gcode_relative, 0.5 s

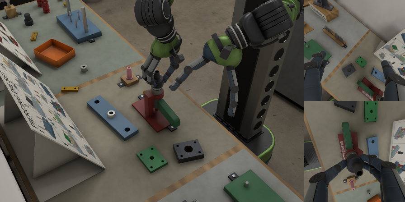R 579 170 142, 23 0 -97, 97 -5 23, 31, tips 0 -25 144, 12 22 146, -12 25 146. L 611 392 252, 61 20 -77, 51 -84 20, 126, tips 0 75 145, 12 -74 147, -12 -74 147. Base. Camera 1071 818 823, -43 -59 -69, -81 59 0

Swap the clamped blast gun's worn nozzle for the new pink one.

T1 G91 G1 X1.9 Y-2.6 Z0.3 A0.2 B0.3 C64.3 S15.7
T1 M100 (thumb) 0.0 -1.4 0.2
T1 M100 (middle) 0.0 1.7 0.0
